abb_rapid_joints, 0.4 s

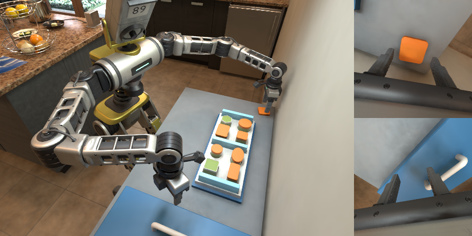R joints 97 53 -91 89 -86 94 -36, 487 -294 165, 0 0 -100, 95 -31 0, 55. L joints 79 50 -85 53 86 -83 31, 541 441 47, 0 1 -100, -46 89 0, 74. Torso joints 356. Base. Camera 698 -541 767, -44 59 -68, 80 60 0
T_ROB_R: MoveAbsJ [96.8,52.8,-91.4,89.0,-86.1,94.3,-35.6], vmax, fine, tool0;
T_ROB_R: g_MoveTo 54.9;
T_ROB_L: MoveAbsJ [79.2,49.5,-85.3,52.7,86.3,-83.0,30.6], vmax, fine, tool0;
T_ROB_L: g_MoveTo 73.8;
Set_torso [355.7];
Set_base [0.0,0.0,0.0];

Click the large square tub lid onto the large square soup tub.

T_ROB_L: MoveAbsJ [75.4,48.1,-84.9,50.4,85.9,-79.3,30.3], vmax, fine, tool0;
